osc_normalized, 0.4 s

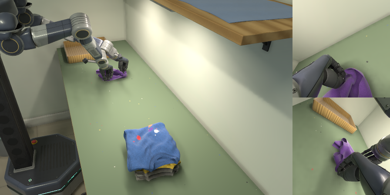R 497 48 795, 0 0 -100, 34 94 0, 0, tips 15 45 124, 21 54 125, 4 50 125, -13 48 122, -28 49 109. L 641 112 796, 0 0 -100, -90 -43 0, 0, tips 14 -39 123, 21 -48 125, 4 -48 124, -12 -47 122, -28 -49 109. Base. Camera 336 -1324 1563, 26 79 -56, 95 -30 1

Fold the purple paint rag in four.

[-0.017, -0.017, 0.083, -0.001, 0.002, 0.022, 1.00, 0.000, 0.000, 0.000, 0.000, 0.000, 0.000, 0.000, 0.000, 0.000, 0.000, 0.000, 0.000, 0.000, 0.000, 0.000, 0.014, 0.018, 0.081, -0.001, 0.004, -0.054, 1.00, 0.000, 0.000, 0.000, 0.000, 0.000, 0.000, 0.000, 0.000, 0.000, 0.000, 0.000, 0.000, 0.000, 0.000, 0.000, 0.000, 0.000, 0.000]
